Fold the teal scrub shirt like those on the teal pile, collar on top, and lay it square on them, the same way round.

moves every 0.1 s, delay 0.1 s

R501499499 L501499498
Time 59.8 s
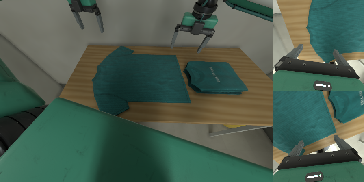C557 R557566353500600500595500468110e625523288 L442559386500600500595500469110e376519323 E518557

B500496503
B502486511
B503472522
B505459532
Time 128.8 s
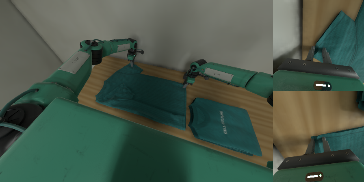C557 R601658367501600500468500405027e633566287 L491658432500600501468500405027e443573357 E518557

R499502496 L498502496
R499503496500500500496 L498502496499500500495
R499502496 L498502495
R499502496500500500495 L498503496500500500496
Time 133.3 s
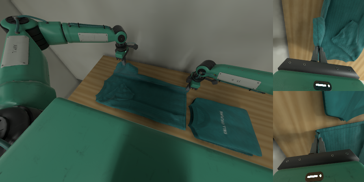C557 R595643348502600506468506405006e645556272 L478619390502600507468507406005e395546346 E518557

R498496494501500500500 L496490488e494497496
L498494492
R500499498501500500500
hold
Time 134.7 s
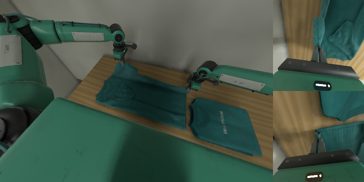C557 R594642346502600508468509406006e646555270 L476616385503600509468509406005e391544343 E518557

R499501497505500498500 L496507489505500498500
R498501496505500499500 L497509488505500498500
R499502496506499498500 L496510487506500498500
R499502496506500498500 L496510486507500498500
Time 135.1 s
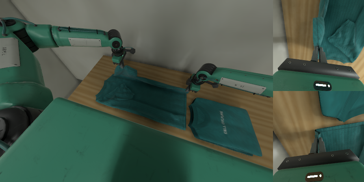C557 R594642345505599515468516406006e647556269 L475619381505599516468516407005e387546341 E518557

R499503496506500498500 L495511485507500497500
R499502495507500497500 L495512484507500497500
R499503495507500497500e502500498 L495513483508500497500
R498503495508500497500 L495513483509500497500e490507492
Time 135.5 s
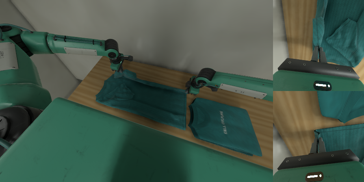C557 R593644344508597524469526408006e649556267 L473624375509596526469527409005e382549338 E518557

R498503495508500497500 L495513483509500497500
R499503494508500497500 L494514482508500497500
R499504494508500497500 L494515481508500497500
R498504494508500497500 L494515482508500498500
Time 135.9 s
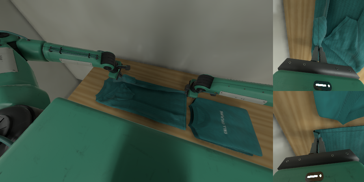C557 R593645342512593535471537412006e650557265 L471630368513592538470540413005e377552334 E518557

R498504494508500497500 L494515482507500498500
R499504494508500498500 L494515482506500498500
R499505494508500498500 L494515482506500498500
R498505494508500497500 L495514482506500498500
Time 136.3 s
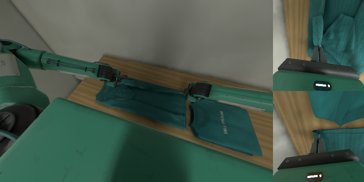C557 R592647340515588545472548417005e651560262 L468637361515587547472549418005e373557330 E518557

R498504494508500497500 L495513484506500497500
R498504494507500498500 L495513484506500497500
R498504494507500498500 L495513485505500498500e498510496
R499504494506500498500 L496512486505500499500e499508499
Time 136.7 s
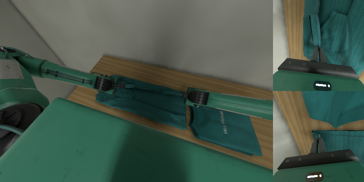C557 R591649338518582554474558422005e652565260 L466643355519582554474557422005e370563327 E518557

R499504494506500498500 L496511488505500499500e500508499
R499503495505500498500 L496510488504500499500
R499502496505500498500 L496509489504500499500
R499502496504500499500 L497508490503500499500
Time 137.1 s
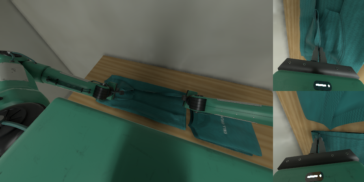C557 R590651336520577560476564427005e652569259 L464648350520579559474562426005e369567326 E518557

R499501497503500499500 L499504494502500499500
hold
hold
hold
